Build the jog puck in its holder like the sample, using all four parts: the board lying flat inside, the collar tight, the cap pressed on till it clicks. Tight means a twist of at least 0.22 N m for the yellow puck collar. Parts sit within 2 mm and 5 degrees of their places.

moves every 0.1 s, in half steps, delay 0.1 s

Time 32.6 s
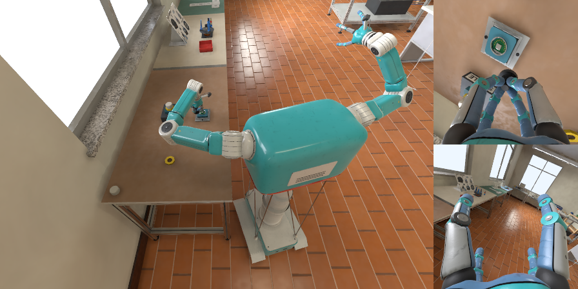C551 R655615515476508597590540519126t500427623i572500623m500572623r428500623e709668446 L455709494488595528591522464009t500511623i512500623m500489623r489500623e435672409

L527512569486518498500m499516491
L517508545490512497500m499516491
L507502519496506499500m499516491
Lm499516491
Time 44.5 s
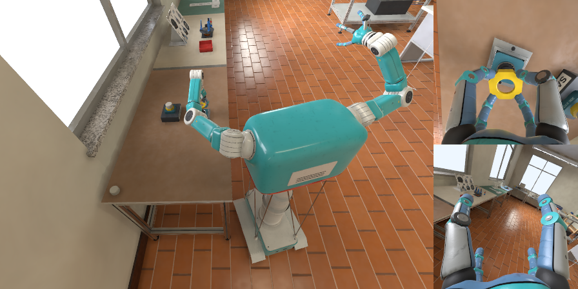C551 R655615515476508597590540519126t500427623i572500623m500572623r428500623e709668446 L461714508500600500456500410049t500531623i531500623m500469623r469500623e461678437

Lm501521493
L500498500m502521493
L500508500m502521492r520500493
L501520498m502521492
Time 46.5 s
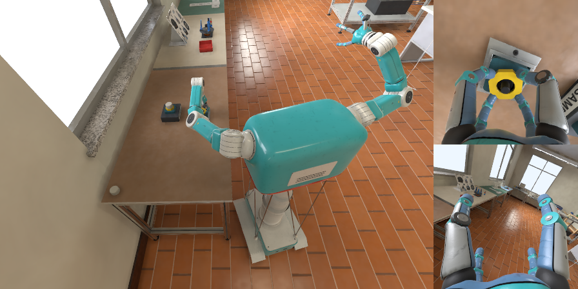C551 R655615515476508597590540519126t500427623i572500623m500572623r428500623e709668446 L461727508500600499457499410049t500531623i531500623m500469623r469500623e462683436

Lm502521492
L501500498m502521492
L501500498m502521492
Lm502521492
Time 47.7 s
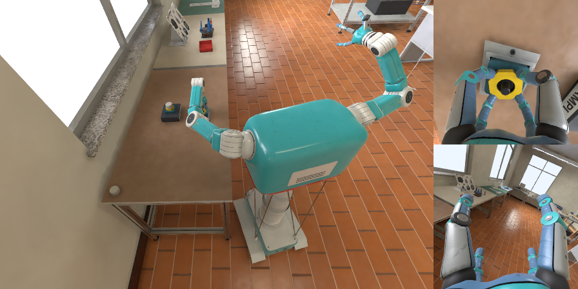C551 R655615515476508597590540519126t500427623i572500623m500572623r428500623e709668446 L461728508500600499442499419049t500531622i531500623m500469623r469500623e462683436

L499500497500610500500m503521492
L499500497500610500500m503521492
L499500497498610499500m503521492e498494499
L498498499498612499500m503521492
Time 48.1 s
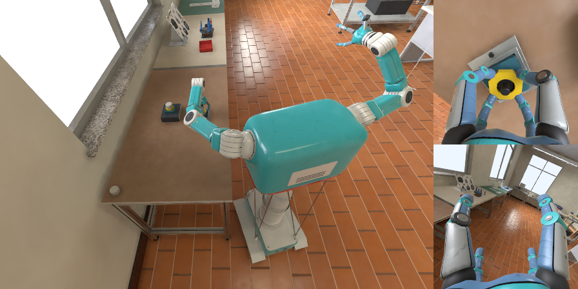C551 R655615515476508597590540519126t500427623i572500623m500572623r428500623e709668446 L461728508500600500401500484049t500531622i531500623m500469623r469500623e460680436

L500498500501610498500m503521492
L498500499501610498500m503521492
L499500497500610500500m503521492
L500498500500610500500m503521492
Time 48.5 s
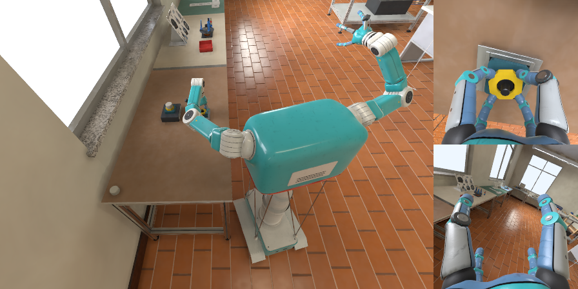C551 R655615515476508597590540519126t500427623i572500623m500572623r428500623e709668446 L461728508500600499422501563049t500531622i531500623m500469623r469500623e459678436

L498498499500612500500m503521492
L498498499500610500500m503521492
L498498499500610500500m503521492e498498499
L498498499500612500500m503521492
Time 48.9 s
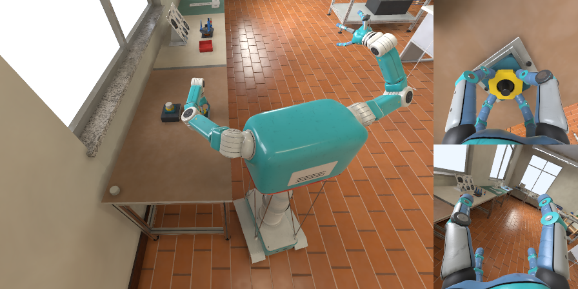C551 R655615515476508597590540519126t500427623i572500623m500572623r428500623e709668446 L461728508500600499494501600049t500531622i531500623m500469623r469500623e458676436

L500498500498612499500m503521492
L500498500498610499500m503521492
L498498499501610498500m503521492
L498498499501612498500m503521492
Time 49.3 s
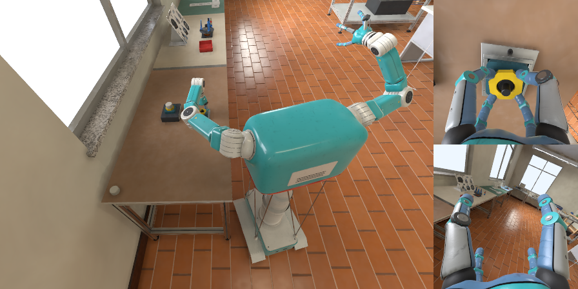C551 R655615515476508597590540519126t500427623i572500623m500572623r428500623e709668446 L461728508500600499570501572049t500531622i531500623m500469623r469500623e457674436

L500498500500610500500m503521492
L500498500500610500500m503521492
L500498500500610500500m503521492
L500498500500610500500m503521492e500500500
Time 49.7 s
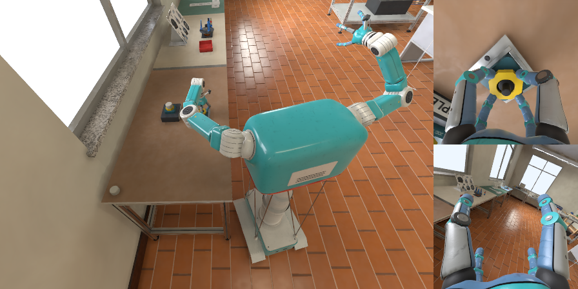C551 R655615515476508597590540519126t500427623i572500623m500572623r428500623e709668446 L461728508500600499600500496049t500531622i531500623m500469623r469500623e456673436

L500498500500610500500m503521492
L500498500498610499500t500485495m503521492
L500498500500596500500m503521492
L500498500500576500500m503521492
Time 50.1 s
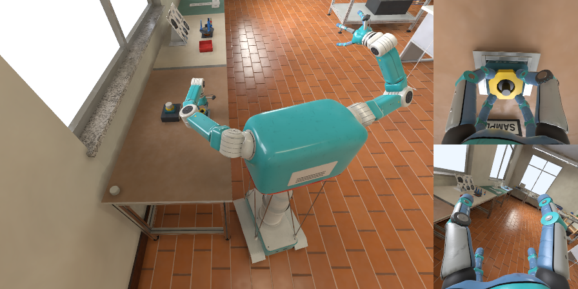C551 R655615515476508597590540519126t500427623i572500623m500572623r428500623e709668446 L461728508500600499564499423049t500531622i531500623m500469623r469500623e456672436

L500498500500546500500m503521493
L500498500500518500500m503521492
Lm503521492
Lm503521493
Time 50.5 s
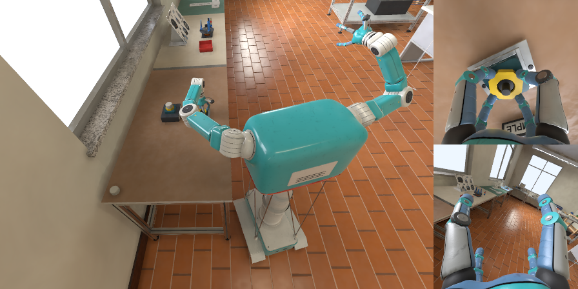C551 R655615515476508597590540519126t500427623i572500623m500572623r428500623e709668446 L461728508500600499532499405049t500531622i531500623m500469623r469500623e456671436

Lt500487496i482500494m503518494r518500494
Lt500495499i492500498m501508498r508500498
L500498500500498500500t500501500i501500500m500499500r499500500
L501498498500496500500t500502500i502500500m500498500r498500500
L501498498500494500500t500503500i503500500m500497500r497500500
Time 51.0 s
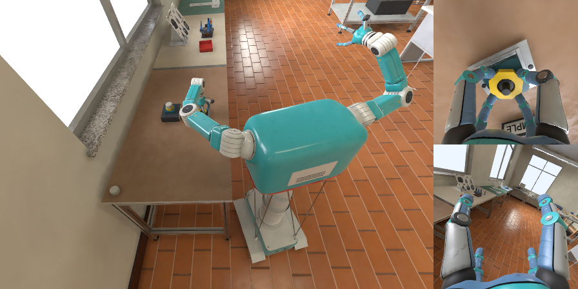C551 R655615515476508597590540519126t500427623i572500623m500572623r428500623e709668446 L461728508500600499533499406052t500533623i533500623m500468623r467500623e456671436

L499498497500482500500t500503500i503500500m500496500r497500500
L501498498500466500500t500508500i509500500m500491500r491500500
L501496498500442500500
L500494500500420500500
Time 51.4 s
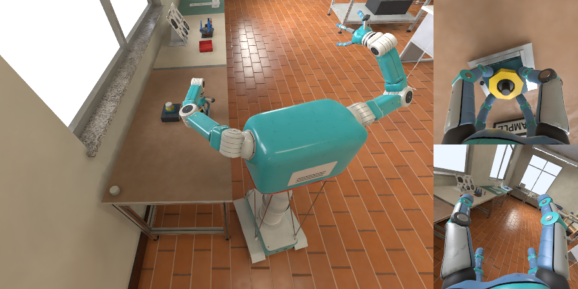C551 R655615515476508597590540519126t500427623i572500623m500572623r428500623e709668446 L461728508500600499551499414063t500539623i538500623m500462623r462500623e456671436

L500494500500404500500
L501494498502392501500e501512498
L501496496501386503500
L501496498500386500500
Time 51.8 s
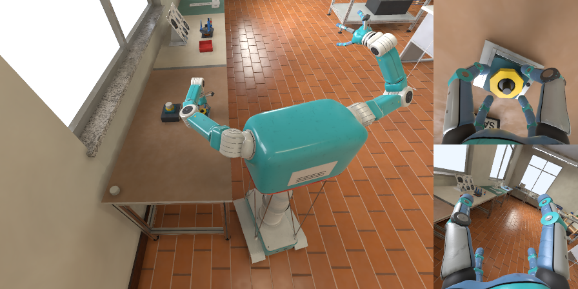C551 R655615515476508597590540519126t500427623i572500623m500572623r428500623e709668446 L461728508500600499596500471070t500542623i542500623m500458623r458500623e456672436

L500496500500382500500
L501496498499382502500
L501496498499386502500
L501496498502386501500
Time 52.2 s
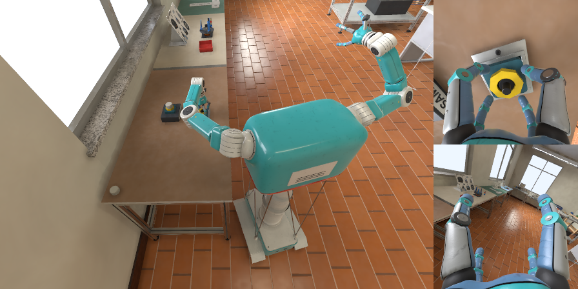C551 R655615515476508597590540519126t500427623i572500623m500572623r428500623e709668446 L461727508500600499583501555070t500542623i542500623m500458623r458500623e457673436

L501498498502384501500e503516497
L499498497502384501500
L501498498500384500500
L501496498499384502500
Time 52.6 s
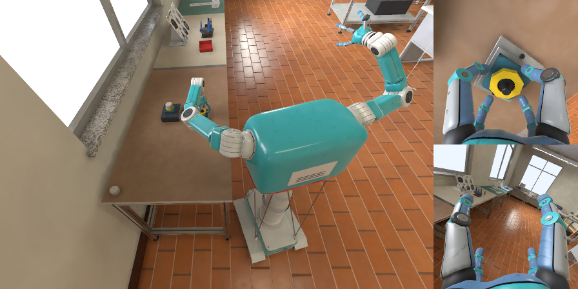C551 R655615515476508597590540519126t500427623i572500623m500572623r428500623e709668446 L461727508500600500512500599070t500542623i542500623m500458623r458500623e457676435

L501498498499384502500
L501498498500386500500
L500498500500384500500
L502498501502384501500e508516500
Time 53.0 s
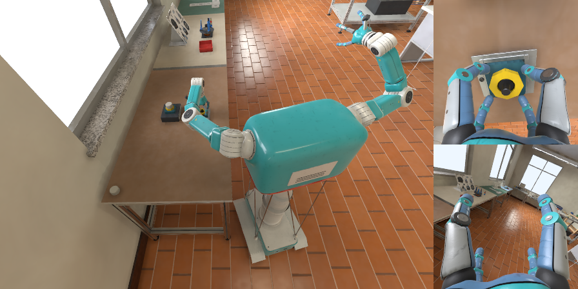C551 R655615515476508597590540519126t500427623i572500623m500572623r428500623e709668446 L461727508500600499431501573070t500542623i542500623m500458623r458500623e458677436

L503500499501384503500
L501502498499388502500
L501500498500402500500
L501498498500422500500
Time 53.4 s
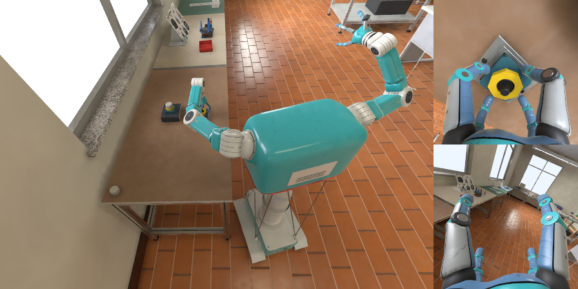C551 R655615515476508597590540519126t500427623i572500623m500572623r428500623e709668446 L461728508500600499400500496070t500542623i542500623m500458623r458500623e460680436

L499496497500456500500
L501498498500484500500
hold
hold
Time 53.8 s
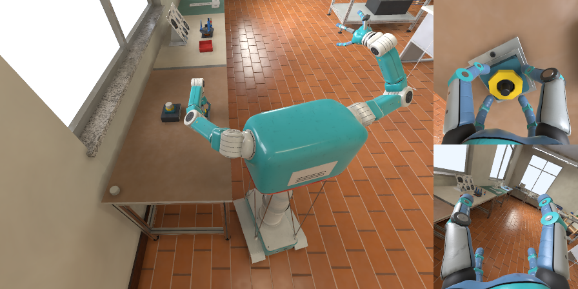C551 R655615515476508597590540519126t500427623i572500623m500572623r428500623e709668446 L461728508500600499405500468070t500542623i542500623m500458623r458500623e460681436

L500496500500500500500t500498500i498500500m500502500r502500500
Lt500489500i489500500m500511500r511500500
Lt500488500i488500500m500512500r512500500
L501498498t500495500i495500500m500505500r505500500
Lt500496499i492500498m500507498r508500498
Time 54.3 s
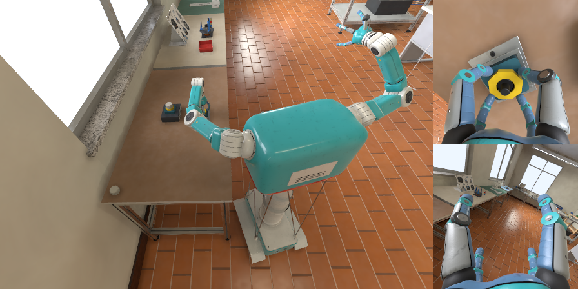C551 R655615515476508597590540519126t500427623i572500623m500572623r428500623e709668446 L461728508500600499405500468055t500534623i535500623m500465623r465500623e461681436

Lt500491497i486500496m500513496r513500496
Lt500485495i479500493m500521493r521500493
L500496500500506500500r520500493
L500496500500526500500
L501496498500552500500
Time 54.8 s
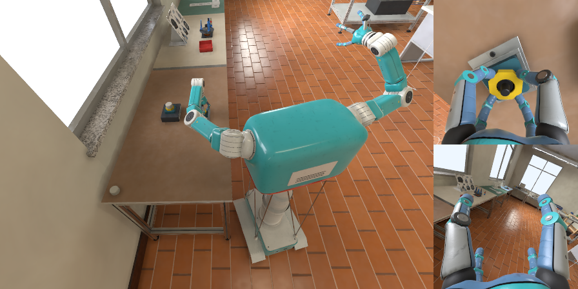C551 R655615515476508597590540519126t500427623i572500623m500572623r428500623e709668446 L461728508500600499405500470049t500531622i532500622m500469622r469500622e461681436

L501496498500576500500
L500496500500592500500
L500496500501600498500e496496499
L500496500501604498500
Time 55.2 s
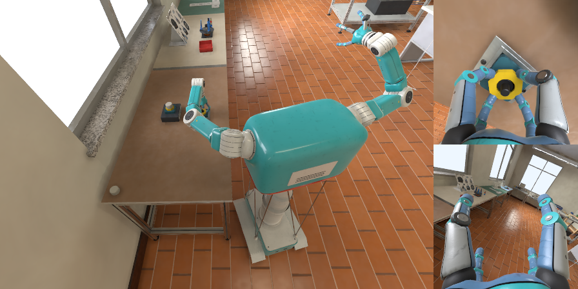C551 R655615515476508597590540519126t500427623i572500623m500572623r428500623e709668446 L461728508500600499402500522049t500531622i532500622m500469622r469500622e460679436

L500496500500604500500
L500496500500602500500
L500496500501602498500
L500496500501602498500
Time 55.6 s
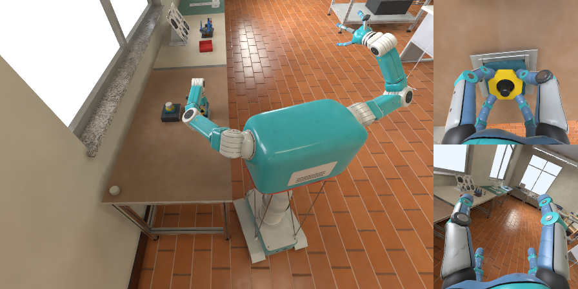C551 R655615515476508597590540519126t500427623i572500623m500572623r428500623e709668446 L461728508500600499446501584049t500531622i532500622m500469622r469500622e459678436

L500496500500602500500
L498496499500602500500
L498496499501602498500
L500496500500604500500e500498500
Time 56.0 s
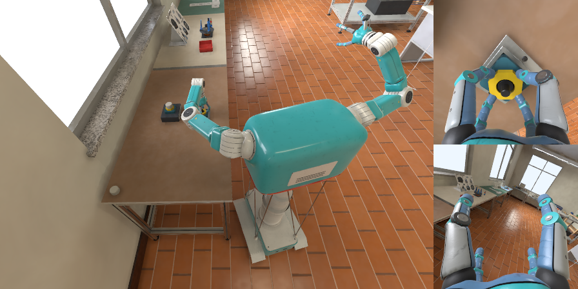C551 R655615515476508597590540519126t500427623i572500623m500572623r428500623e709668446 L461728508500600499519501598049t500531622i532500622m500469622r469500622e457675436

L500496500500602500500
L500496500500602500500
L500496500501602498500
L500496500501602498500
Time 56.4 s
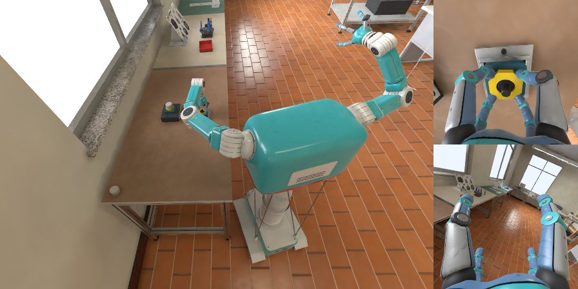C551 R655615515476508597590540519126t500427623i572500623m500572623r428500623e709668446 L461729508500600499583501556049t500531622i531500622m500469622r469500622e457674436

L500496500500604500500
L499496502500604500500
L499496502500602500500
L500496500500602500500
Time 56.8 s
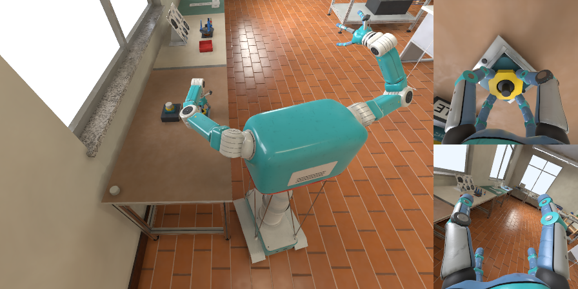C551 R655615515476508597590540519126t500427623i572500623m500572623r428500623e709668446 L461729508500600499599500483049t500531622i531500622m500469622r469500623e456673436

L500496500500602500500
L500496500500598500500e501502503
L500496500500586500500
L500496500500566500500
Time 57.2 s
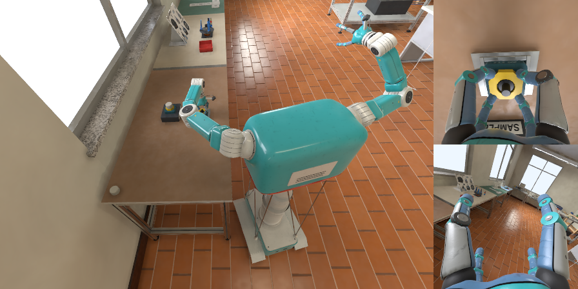C551 R655615515476508597590540519126t500427623i572500623m500572623r428500623e709668446 L461729508500600499560500420049t500531622i531500622m500469622r469500623e456672436

L500496500500538500500
hold
hold
Lt500490497i485501495m500514495r515501495
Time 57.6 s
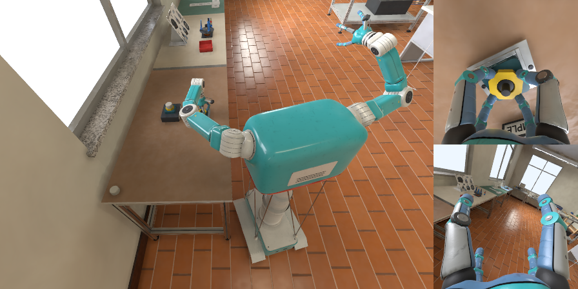C551 R655615515476508597590540519126t500427623i572500623m500572623r428500623e709668446 L461729508500600499532499405049t500531622i531500622m500469622r469500623e456671436

L500496500500498500500t500496499i495500499m500505499r505500499
L500496500500494500500t500501500i501500500m500499500r499500500
L500496500500490500500t500502500i502500500m500498500r498500500
L500496500500478500500t500503500i503500500m500497500r497500500
L501496498500462500500t500504500i504500500m500496500r496500500
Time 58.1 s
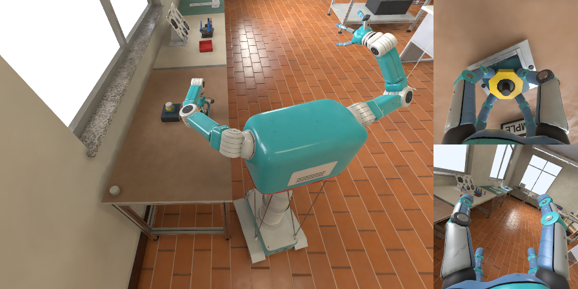C551 R655615515476508597590540519126t500427623i572500623m500572623r428500623e709668446 L461728508500600499535499406053t500534623i534500623m500467623r467500623e456671436

L503496499500438500500t500509500i508500500m500491500r491500500
L501494498499416502500t500507500
L501494498499400502500
L501494498502392501500
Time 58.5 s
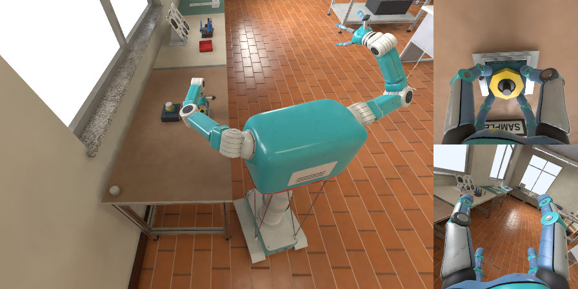C551 R655615515476508597590540519126t500427623i572500623m500572623r428500623e709668446 L461728508500600499573499431067t500541623i540500623m500461623r460500623e456671436

L501496498502386501500
L499496497500382500500
L501496498500384500500e504512499
L501496498500386500500
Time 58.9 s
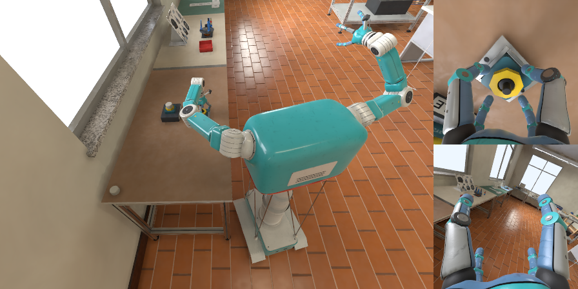C551 R655615515476508597590540519126t500427623i572500623m500572623r428500623e709668446 L461727508500600499600500509071t500543623i542500623m500458623r458500623e456672436

L501496498500384500500
L501496498501384503500
L501498498501384503500
L501498498500384500500
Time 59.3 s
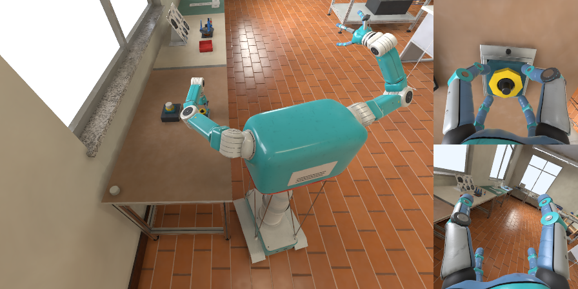C551 R655615515476508597590540519126t500427623i572500623m500572623r428500623e709668446 L461727508500600499558501582071t500543623i542500623m500458622r458500623e457674436

L501498498500384500500e508514502
L500496500499384502500
L500498500500384500500
L501498498502384501500
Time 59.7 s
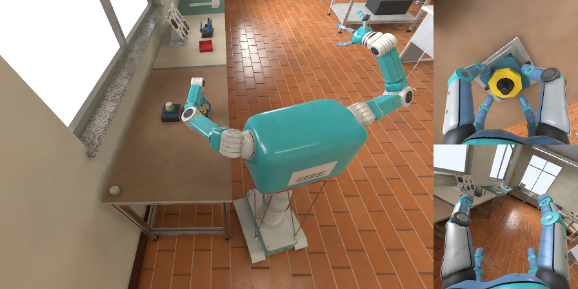C551 R655615515476508597590540519126t500427623i572500623m500572623r428500623e709668446 L461727508500600499474501597071t500543623i542500623m500458623r458500623e458676436

L501500496499384502500
L503498499499386502500
L502498501500384500500
L501500498502386501500e508518500
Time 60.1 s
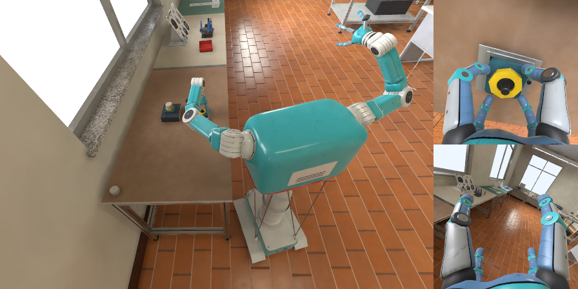C551 R655615515476508597590540519126t500427623i572500623m500572623r428500623e709668446 L461728508500600499410500543071t500543623i542500623m500458623r458500623e459678436

L499500497499406502500
L501500498500430500500
L500496500500460500500
hold
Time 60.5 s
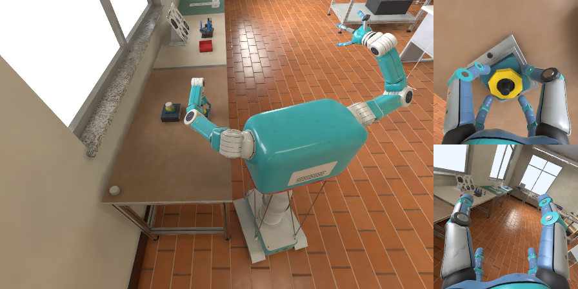C551 R655615515476508597590540519126t500427623i572500623m500572623r428500623e709668446 L461728508500600499403500474071t500543623i542500623m500458623r458500623e461681436

hold
hold
hold
Lt500496500i496500500m500504500r504500500
L500498500502498501500t500488500i488500500m500512500r512500500
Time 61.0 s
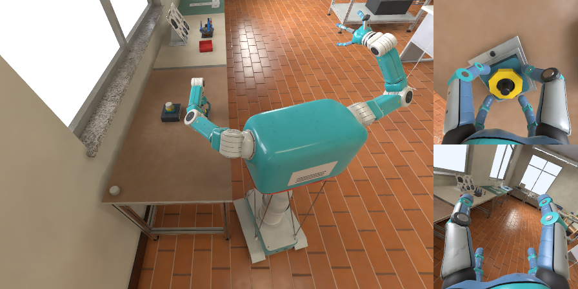C551 R655615515476508597590540519126t500427623i572500623m500572623r428500623e709668446 L461728508500600499405500468071t500543623i542500623m500458623r458500623e461681436

hold
L501498498500500500500t500499500i497500500m500502500r503500500
L501498498500502500500t500495499i491500498m500509498r509500498
Lt500489497i483500495m500516495r516500495
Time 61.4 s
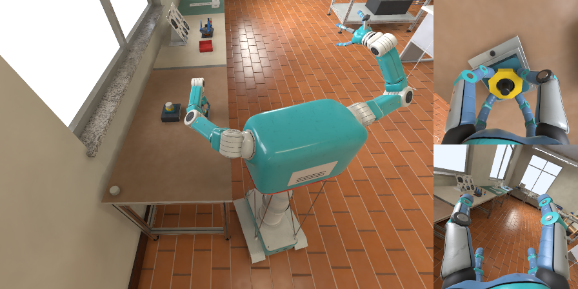C551 R655615515476508597590540519126t500427623i572500623m500572623r428500623e709668446 L461728508500600499405500468054t500535623i534500623m500467623r467500623e461681436

Lt500484495i478500493m500521493r521500493
L501496498500504500500r519500493
L501496498500526500500
L500496500500552500500t500487496i480500493
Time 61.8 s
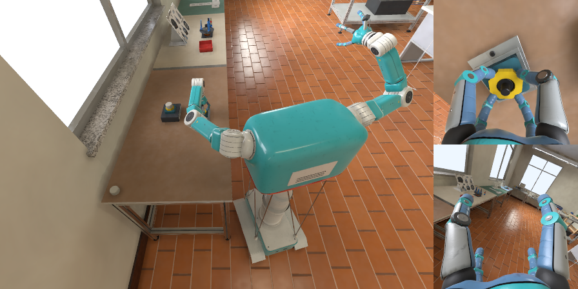C551 R655615515476508597590540519126t500427623i572500623m500572623r428500623e709668446 L461728508500600499404500472049t500532623i532500623m500470622r469500622e461681436

L500496500500576500500
L500496500500594500500
L500496500500600500500
L498496499501602498500
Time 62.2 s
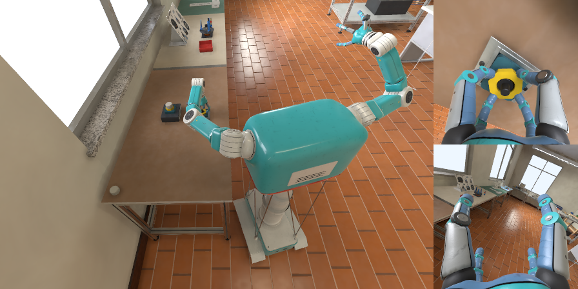C551 R655615515476508597590540519126t500427623i572500623m500572623r428500623e709668446 L461728508500600499405500531049t500532623i532500623m500470622r470500622e460679436

L498496499501602498500
L500496500500602500500e497496501
L499496502500604500500
L499496502500604500500
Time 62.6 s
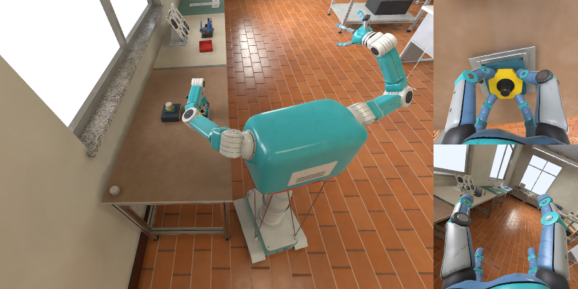C551 R655615515476508597590540519126t500427623i572500623m500572623r428500623e709668446 L461728508500600499453501588049t500532622i532500623m500469622r470500622e458677436

L499496502500604500500
L499496502501602498500
L499496502501602498500
L499496502501602498500
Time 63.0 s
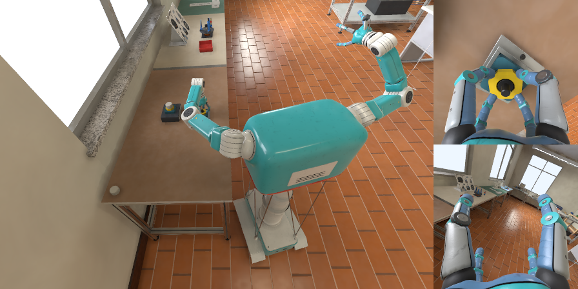C551 R655615515476508597590540519126t500427623i572500623m500572623r428500623e709668446 L461728508500600499528501596049t500532622i532500622m500469622r469500622e458675436

L499496502500604500500
L499496502500604500500
L501496503501602498500e502500501
L501496503501600498500
